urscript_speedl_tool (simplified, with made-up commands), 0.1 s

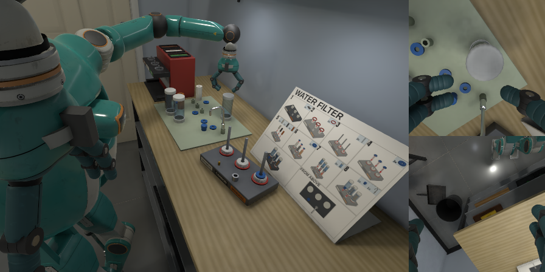R -132 221 163, 0 100 0, 4 0 100, 126, tips 0 -75 146, 12 74 147, -12 74 147. L 116 408 979, 1 100 0, 96 -1 -28, 52, tips 0 35 135, 12 -33 134, -12 -33 134. Base. Camera 571, 3 56 83, 100 -5 0

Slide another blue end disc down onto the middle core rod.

right: speedl(in_tool([0.000, 0.000, 0.000, 0.00, 0.00, 0.00]), a=5)
right: rq_move(0)
right: set_thumb([0.000, 0.000, 0.000])
right: set_index([0.000, 0.000, 0.000])
right: set_middle([0.000, 0.000, 0.000])
left: speedl(in_tool([-0.186, -0.054, 0.152, -0.01, 0.02, 0.29]), a=5)
left: rq_move(151)
left: set_thumb([0.000, 0.039, -0.002])
left: set_index([0.000, 0.024, -0.062])
left: set_middle([0.000, 0.022, -0.060])
set_base([0.000, 0.000, 0.00])
